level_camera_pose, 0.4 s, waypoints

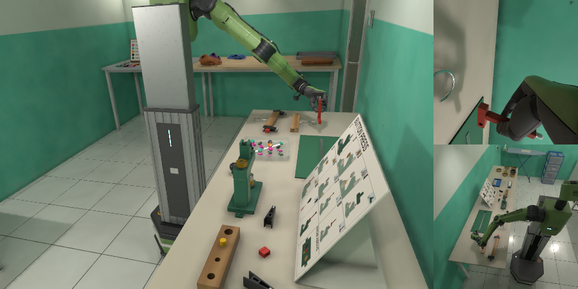R 463 470 1390, -15 44 -88, 98 -3 -19, 3, tips 16 33 124, 16 57 125, 7 44 65, -10 42 58. Base. Camera 574, -2 41 91, 100 6 0
R616618598485544412598497481003t500500500i500500500m500500500r500500500 B500500500

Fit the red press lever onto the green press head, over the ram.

R619609620486541410599514491000t500507498i501494498
